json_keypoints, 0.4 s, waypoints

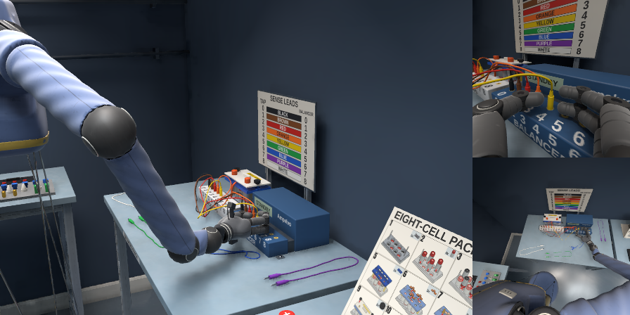R 773 -460 81, 85 53 -5, 53 -85 0, 22, tips 0 -23 158, 15 22 160, -15 22 160. Base. Camera 90 -1854 690, 39 89 -25, 91 -41 -2
{"arm": {"points": [671.7, -523.8, 87.8, 762.2, -442.4, 81.2, 784.6, -478.5, 81.3], "thumb": [0.0, -23.3, 158.4], "index": [15.2, 21.7, 160.1], "middle": [-15.2, 21.7, 160.2]}, "base": [0.0, 0.0, 0.000]}

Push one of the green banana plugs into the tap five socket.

{"arm": {"points": [614.0, -507.7, 154.3, 699.3, -427.9, 119.3, 724.0, -461.2, 129.8], "thumb": [0.0, -23.3, 159.1], "index": [15.2, 21.8, 160.4], "middle": [-15.2, 22.5, 160.3]}}
